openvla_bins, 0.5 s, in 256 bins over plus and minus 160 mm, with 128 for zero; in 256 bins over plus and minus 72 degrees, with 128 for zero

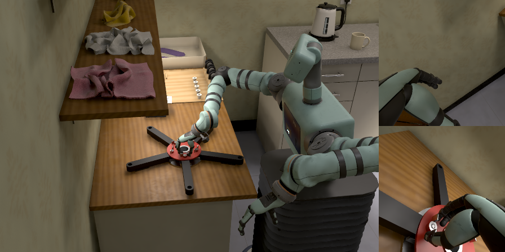R -18 118 1795, -1 84 54, -98 -10 14, 24, tips 18 21 105, 19 58 105, 5 57 105. L 186 267 1093, 0 84 54, 96 -15 24, 81, tips 13 10 103, 18 -89 104, 3 -90 105. Base. Camera 1123, 0 -84 -54

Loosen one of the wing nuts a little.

126 129 127 129 84 99 48 128 133 126 128 126 128 128 127 127 128 128 128 128 128 128 255 128 128 128 128 128 128 128 128 128 128 128 128
